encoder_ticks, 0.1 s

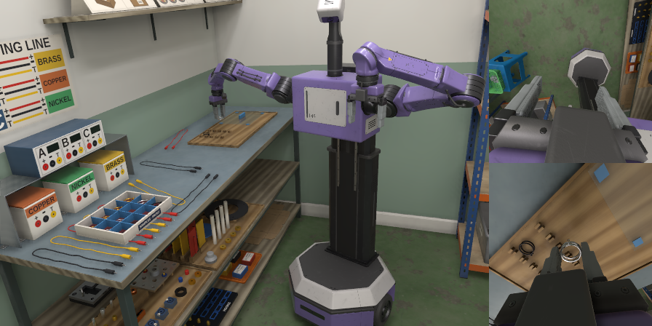R joints 141 62 -102 65 77 -83 0, -22 -800 94, -1 -1 -100, -99 15 0, 36. L joints 152 77 66 130 -1 -141 111, 317 280 301, 0 0 -100, 0 -100 0, 94. Torso joints 713. Base. Camera 1541 904 714, -66 -65 -37, -68 73 -8
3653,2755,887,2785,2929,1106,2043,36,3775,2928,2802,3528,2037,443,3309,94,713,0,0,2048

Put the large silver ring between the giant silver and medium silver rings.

3637,2714,915,2845,2916,1127,2029,26,3775,2929,2803,3528,2038,443,3308,94,713,0,0,2048
